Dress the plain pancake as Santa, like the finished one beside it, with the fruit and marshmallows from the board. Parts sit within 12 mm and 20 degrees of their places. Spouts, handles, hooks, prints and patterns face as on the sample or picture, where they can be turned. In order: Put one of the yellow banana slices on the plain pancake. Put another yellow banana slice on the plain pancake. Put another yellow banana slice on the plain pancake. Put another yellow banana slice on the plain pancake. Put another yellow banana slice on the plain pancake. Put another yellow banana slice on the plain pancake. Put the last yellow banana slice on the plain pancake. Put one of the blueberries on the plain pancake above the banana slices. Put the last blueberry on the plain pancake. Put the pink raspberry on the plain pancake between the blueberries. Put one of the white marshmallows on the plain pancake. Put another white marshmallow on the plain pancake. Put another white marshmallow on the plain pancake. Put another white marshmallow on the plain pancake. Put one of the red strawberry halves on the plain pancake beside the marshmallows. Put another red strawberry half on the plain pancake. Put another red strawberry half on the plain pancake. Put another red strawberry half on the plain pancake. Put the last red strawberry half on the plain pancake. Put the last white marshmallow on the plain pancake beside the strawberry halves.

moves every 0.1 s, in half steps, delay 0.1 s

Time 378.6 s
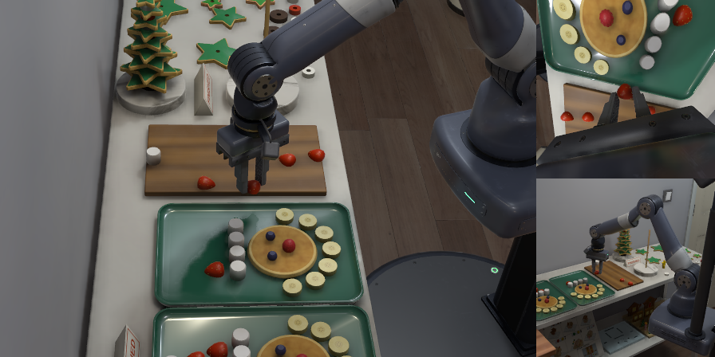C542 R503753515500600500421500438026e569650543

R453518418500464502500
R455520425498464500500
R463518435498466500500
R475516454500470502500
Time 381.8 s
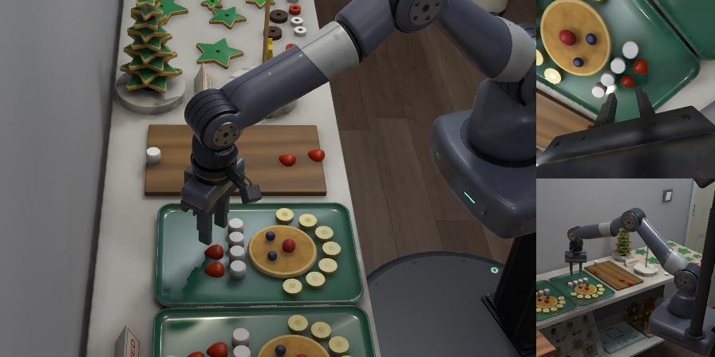C542 R490755498500600500448500415040e559664533

R494484573500506500500
R494494581500508500500
R492498587500508500500
R493500585500508500500
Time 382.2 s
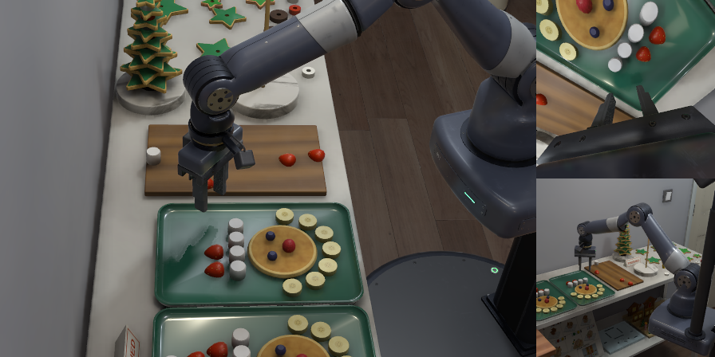C542 R488753515500600500443500418040e560659542

R495506577500508500500
R495512569500508500500
R495514550500506500500
R498512531502506500500
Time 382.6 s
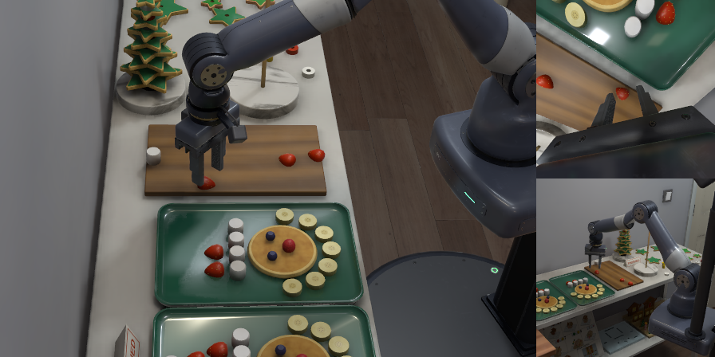C542 R487755530500600499438499421040e559658549

R500508515
hold
hold
hold
R502510500
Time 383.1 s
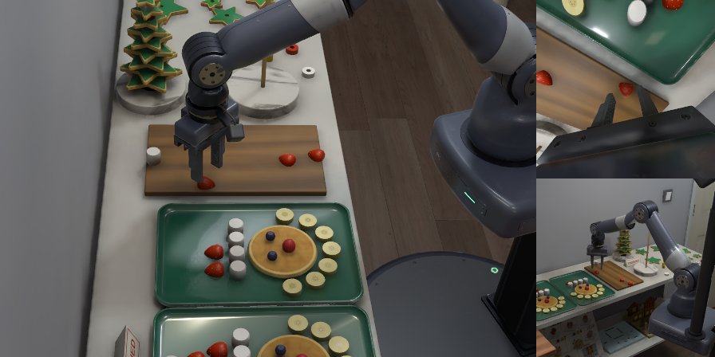C542 R487756531500600500437500422040e558658549

R502524500
R502528500
R502524500
R502518500
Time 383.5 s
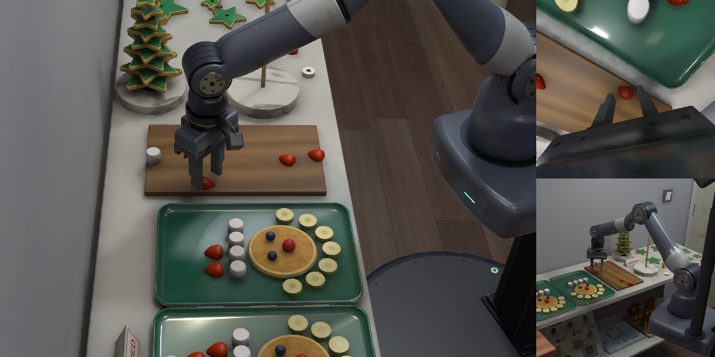C542 R486762531500600500437500422040e556660549

R501512502
hold
hold
R502498500498500500486
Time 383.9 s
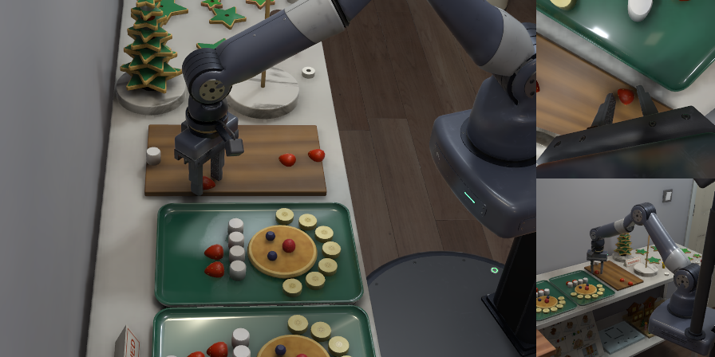C542 R486764531500600500437500422040e556661549

hold
R502498500500500500500
hold
hold
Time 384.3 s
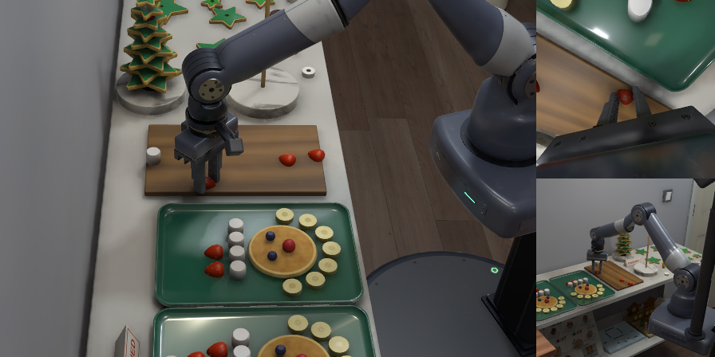C542 R487764531500600500437500422027e556661549

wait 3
R501480502
R501462502500502500500
R500452498500510500500
R501456494500522500500
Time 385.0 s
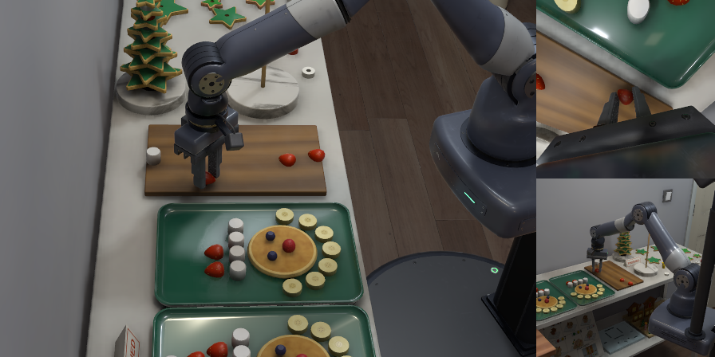C542 R487759531500600500436500423027e558659549

R502462490500540500500
R504476484500554500500
R505486479500566500500
R504494476500572500500
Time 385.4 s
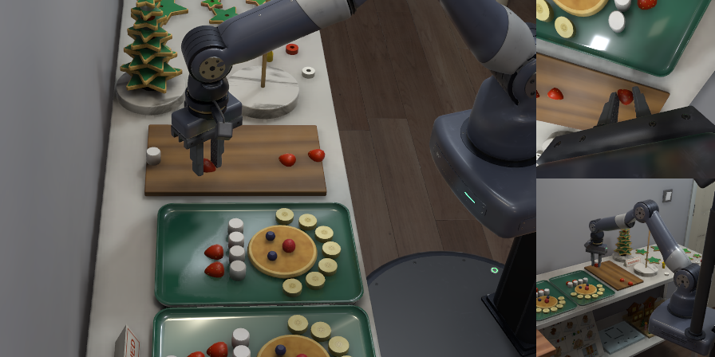C542 R487752528500600500414500449027e560657548

R504498476500574500500
R504500476500576500500
R506498477500576500500
R506498477500576500500
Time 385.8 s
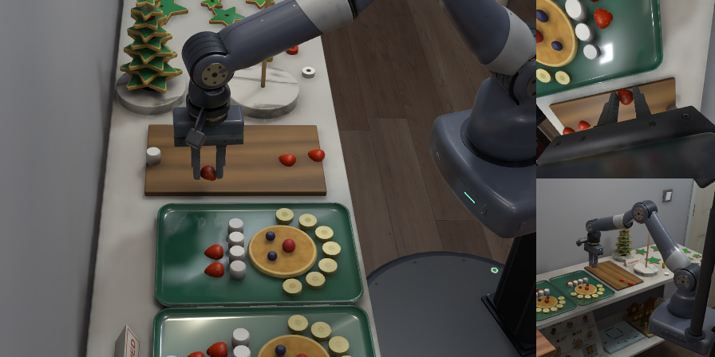C542 R487752523500600500400500504027e560657546

R506500477500576500500
R506500477500576500500
R504498476500576500500
R504498476500576500500
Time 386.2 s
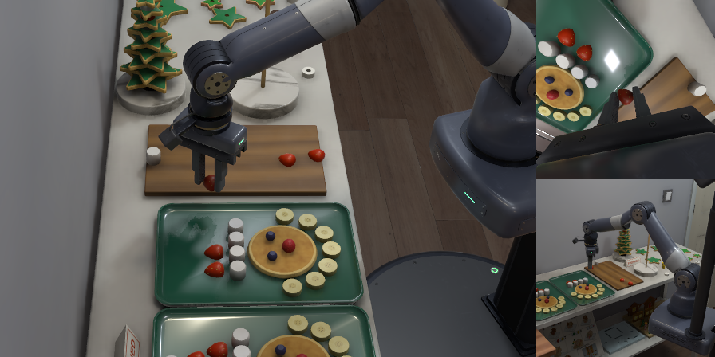C542 R488752517500600500418500558027e560658543

R506498475500576500500
R506498475500576500500
R504498476500576500500
R504500478500574500500
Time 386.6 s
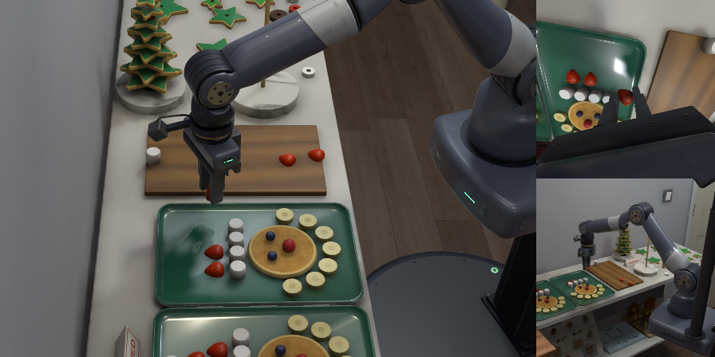C542 R489752512500600500464500593027e560659540

R506510477500576500500
R506520477500576500500
R504522478500568500500
R505518481500560500500
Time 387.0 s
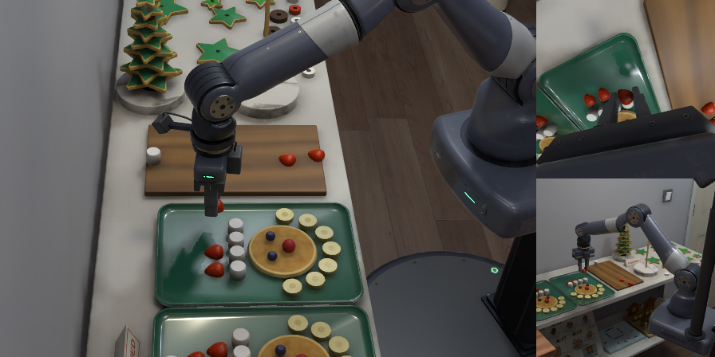C542 R490755506500600500519500598027e559662537

R505514487500546500500
R504512493500532502500
R500506498500516502500
hold
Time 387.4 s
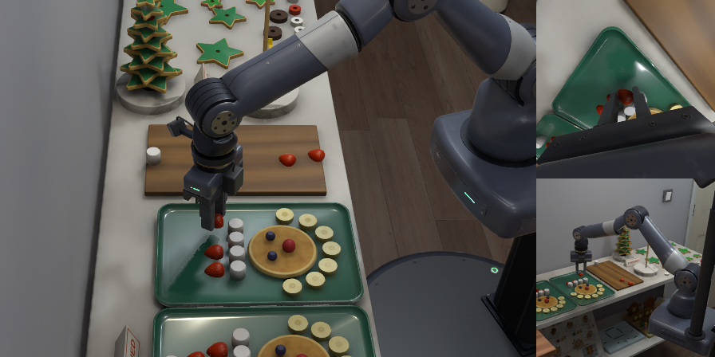C542 R490758503500600500549500587027e559663535

hold
hold
R502510500500506500500
R502524500500512500500
R504528501
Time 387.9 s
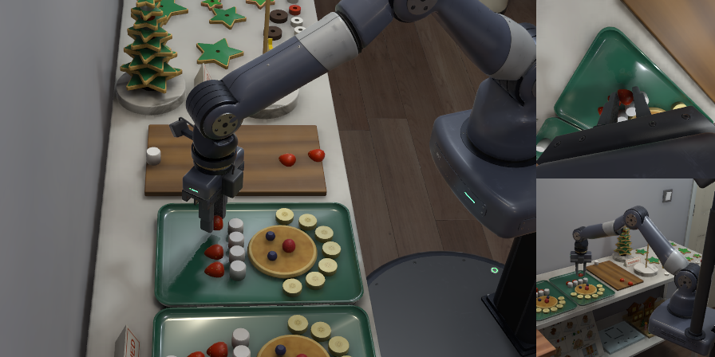C542 R490760503500600500552500586027e558664535

R504524501500504500500
R502516500
R500510502500500500505
hold
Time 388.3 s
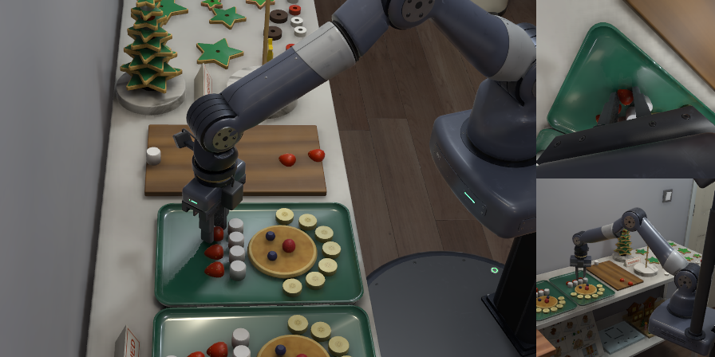C542 R490765503500600500554500584027e557666534

R501500502
hold
hold
hold
R502480500
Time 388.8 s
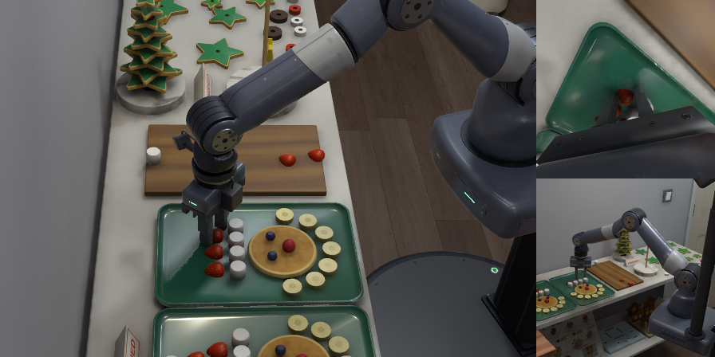C542 R490766503500600500554500584032e557666534

R501462502
R506452508
R513454520500498500508
R527462538
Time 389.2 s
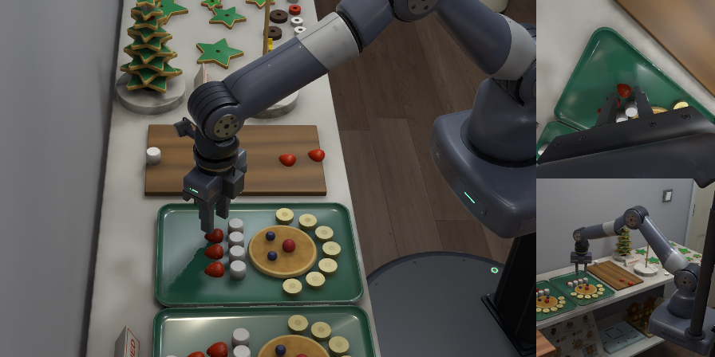C542 R492757505500600500554500584034e560661536

R539474557498496500500
R552484573
R558492581500496500500
R560498581
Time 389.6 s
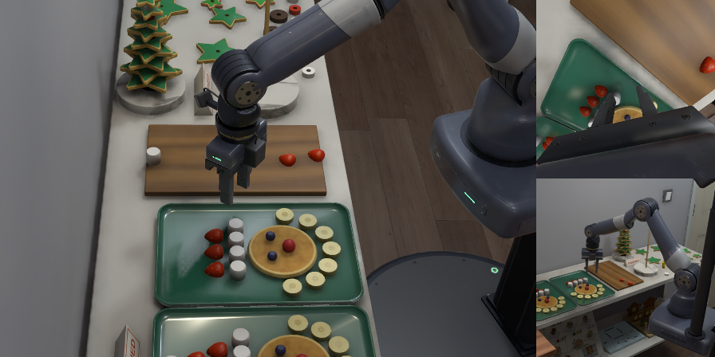C542 R502753520500600499551501586040e569650545

R561498584500496498500
R561498584500496498500
R558500581500496500500
R553506574502496500500
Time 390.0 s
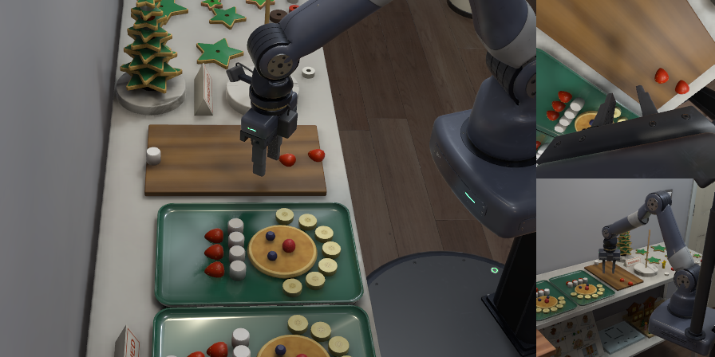C542 R515753538500600499549501587040e578641554

R549512566502496499500
R535514548
R521512530500498500500
R511506515
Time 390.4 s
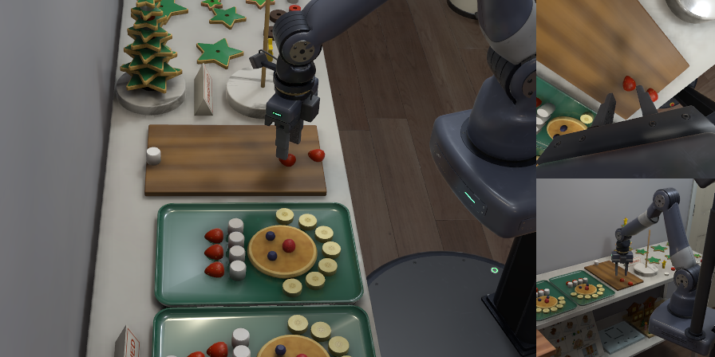C542 R523756549500600500547500588040e581639559

hold
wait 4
R500500500
hold
hold
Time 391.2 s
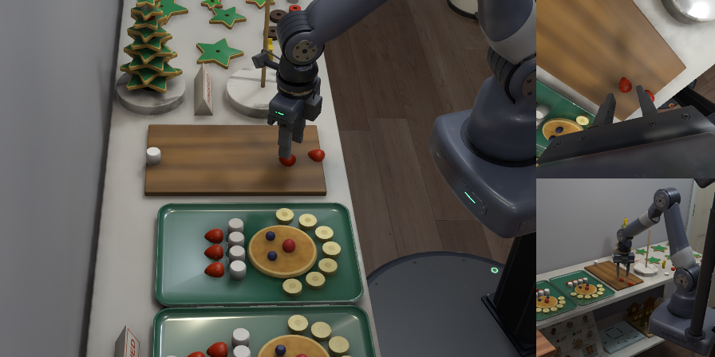C542 R523757549500600500547500588040e581639559

hold
R502512500
R502526500
R502530500
R502526500
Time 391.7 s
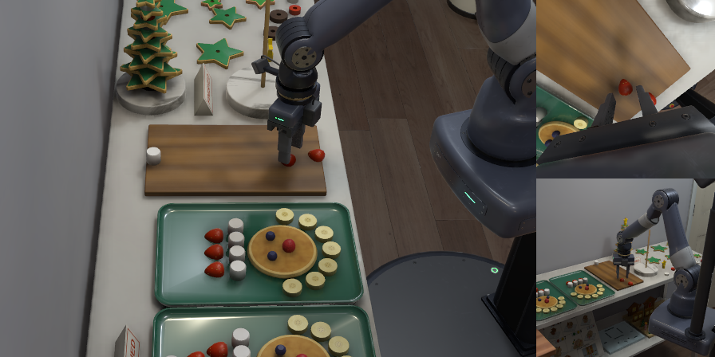C542 R523761549500600500547500588040e578640558

R502518500
R500510500
R500506500
hold
